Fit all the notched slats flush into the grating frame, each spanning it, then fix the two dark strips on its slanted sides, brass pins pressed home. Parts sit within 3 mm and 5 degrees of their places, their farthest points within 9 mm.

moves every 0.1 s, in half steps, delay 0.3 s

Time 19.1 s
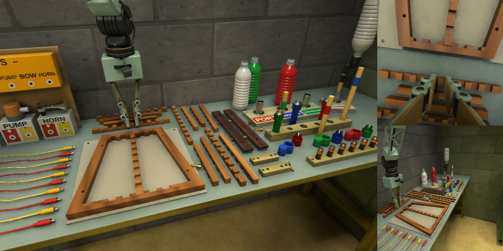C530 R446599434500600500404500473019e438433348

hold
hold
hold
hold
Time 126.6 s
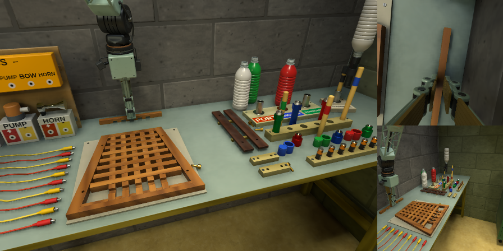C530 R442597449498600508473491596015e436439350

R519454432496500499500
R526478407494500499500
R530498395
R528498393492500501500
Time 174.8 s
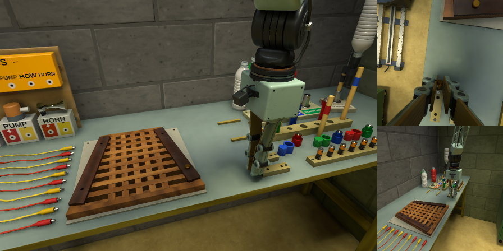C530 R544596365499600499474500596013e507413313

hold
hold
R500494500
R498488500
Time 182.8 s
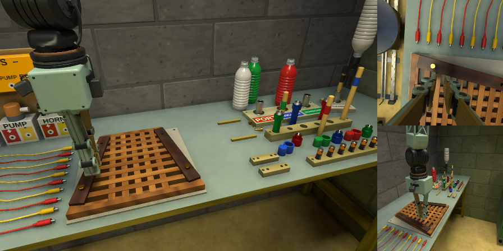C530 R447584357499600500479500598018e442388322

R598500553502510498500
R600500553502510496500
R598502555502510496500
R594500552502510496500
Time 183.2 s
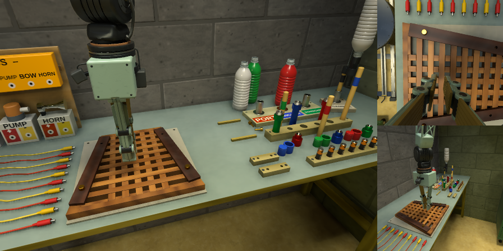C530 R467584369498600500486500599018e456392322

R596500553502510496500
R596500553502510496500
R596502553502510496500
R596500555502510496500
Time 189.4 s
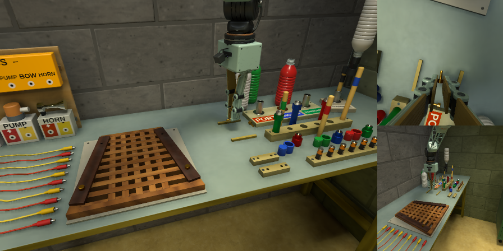C530 R537589426501600500458500591013e492442336

R431500505498464502500
R431500505500462500500
R431498505500462502500
R433500506500462502500
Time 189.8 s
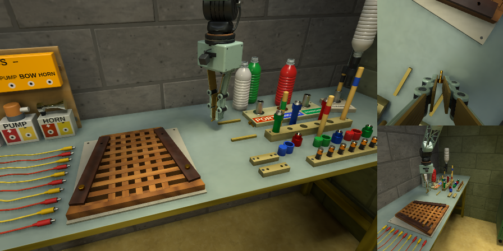C530 R521590427501600500432501573013e482436338

R431502503498462502500
R431500503498462502500
R431498505500462500500
R433500506500462502500
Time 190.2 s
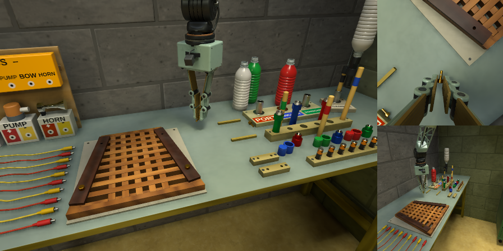C530 R506590428501600500414501551013e473432340

R431500505500462502500
R431502505500462502500
R433500506500462500500
R433502506498462502500
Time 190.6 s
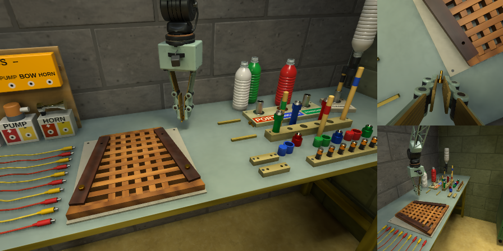C530 R491590429501600500403501525013e464429342

R433506504498464502500
R439520504500464502500
R451534504500464500500
R471538502500474502500
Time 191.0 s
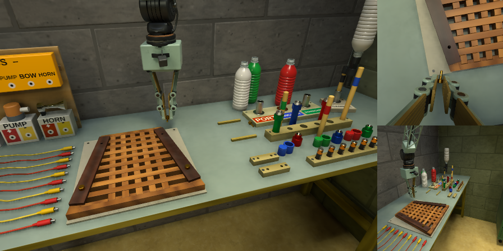C530 R477590430501600500400501496013e456428343

R490532501500486502500
R503516494
R503504490
R503492490
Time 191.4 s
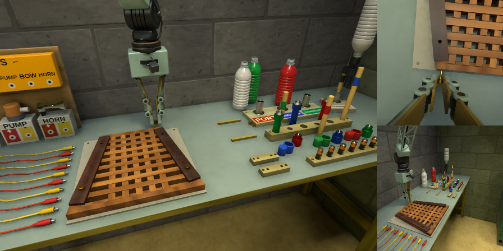C530 R468597430501600499403501475013e451432346

R503484490
R504480486
R504480482
R505484480
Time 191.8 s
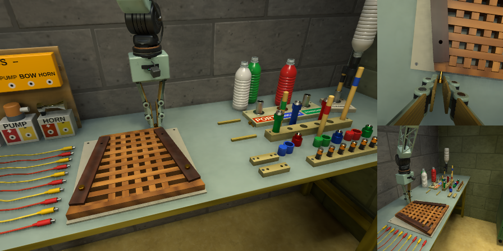C530 R469598429500600501404501473013e452431345

R505490480
R504494482
R504498484
hold
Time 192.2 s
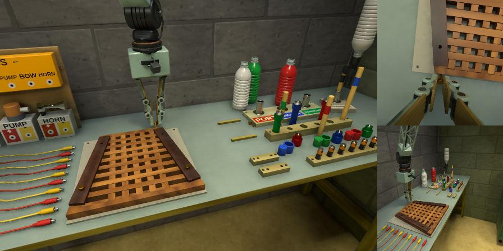C530 R469594426500600501404500474013e453426343

R501500496
R498496500
R498490502
R500478500
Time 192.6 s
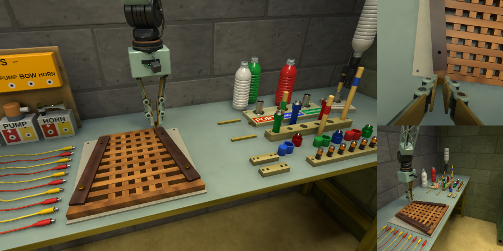C530 R470593424500600501404500474013e453424342

R503468494
R511462473
R522464452
R530478437
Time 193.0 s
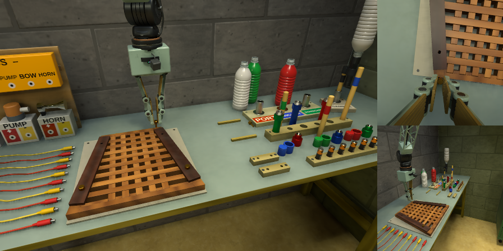C530 R470590424500600500404500474013e453422341

R530496441
R520512456
R511516475
R505518491
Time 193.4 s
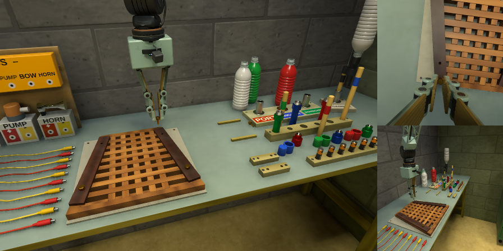C530 R475584414500600501404501474013e457412335

R502514498
hold
hold
hold
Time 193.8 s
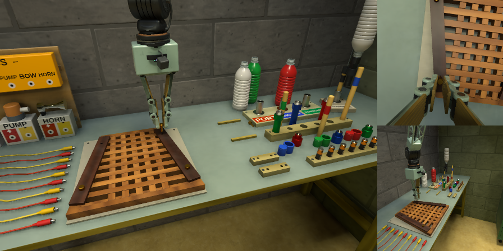C530 R477587409500600500404500474013e458413335

R500502500
R500506498
R500510498
R500510500
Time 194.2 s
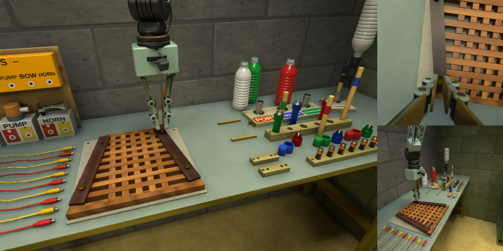C530 R477588409500600500404500474013e458413336

R500510500
R500510500
R500512500
R500514500
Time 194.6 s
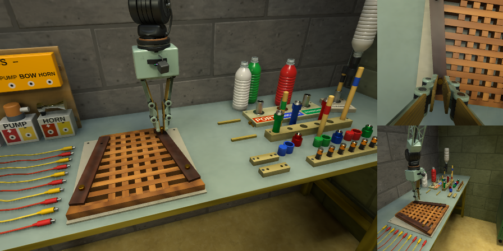C530 R477590409500600500404500474013e458414336

R500514500
hold
hold
hold
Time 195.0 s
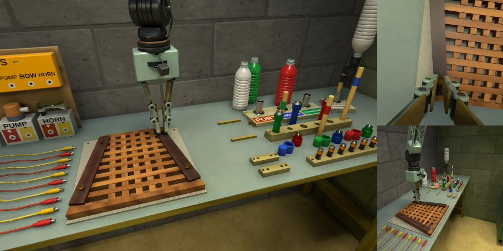C530 R477592409500600500404500474013e459416337

R500502498500500500510
R500502498500500500505
hold
hold
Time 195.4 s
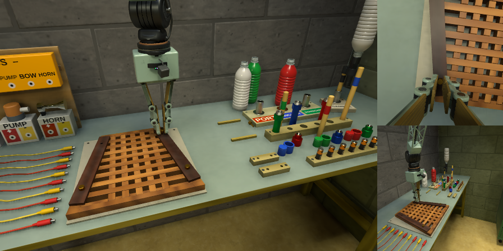C530 R477592409500600500404500474013e459416337

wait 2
R500492502
R500478500
R494474497
R483486492
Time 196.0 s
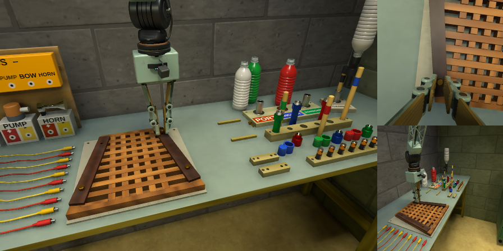C530 R477592409500600500404500474018e459416337

R479502491
R487510494
R496512499
R500514502
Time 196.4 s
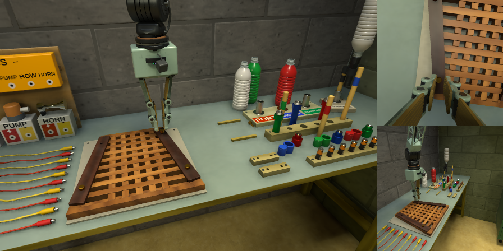C530 R475588408500600500404500474018e457412335

R500514500
R500518500
R500522500
R498526500
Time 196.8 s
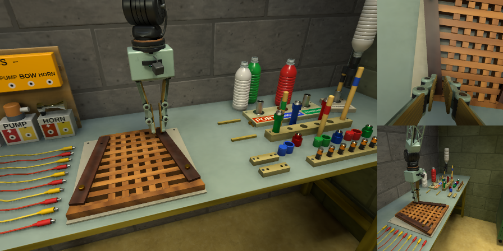C530 R474590408501600500403501474018e457413336

R496526499
R498520500
hold
hold
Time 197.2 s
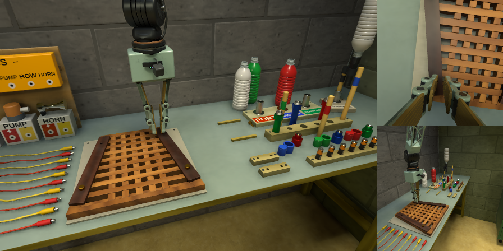C530 R474591408501600500403501474018e457414337

hold
R498498500500504502500
R504480501500510502519
R527466508500520502500
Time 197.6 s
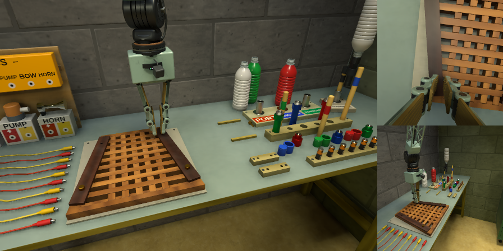C530 R475592408502600500403502474017e457415337

R554464517500530502500
R572480521500536502500
R580494524500536502500
R580500524502536500500
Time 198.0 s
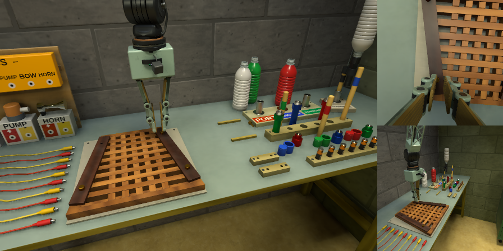C530 R478587409501600500401501484024e459412335

R580502524502538500500
R578500522502538498500
R580500524500536498500
R578502522500536498500
